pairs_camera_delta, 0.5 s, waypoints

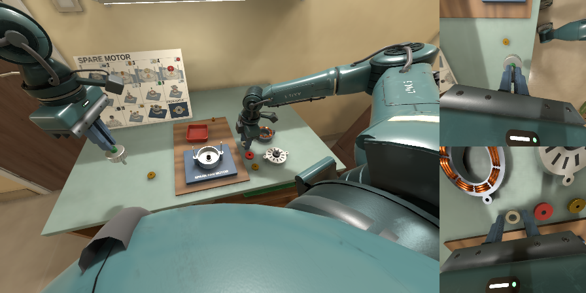R 107 -16 623, 0 64 77, 22 75 -62, 39. L -263 -8 345, 0 64 77, 0 77 -64, 7. Base. Head -29 50. Camera 481, 0 -64 -76

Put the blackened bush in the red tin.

R: position x=-33 y=-35 z=-78 rotation rx=-0.4 ry=-0.4 rz=+0.4 grip=-12 | L: position x=+0 y=+0 z=-1 rotation rx=+0.0 ry=-0.3 rz=+0.3 grip=-7 | base forward=+0 left=+0 turn_left=+0.0 | head pan=+0.4 tilt=-0.9
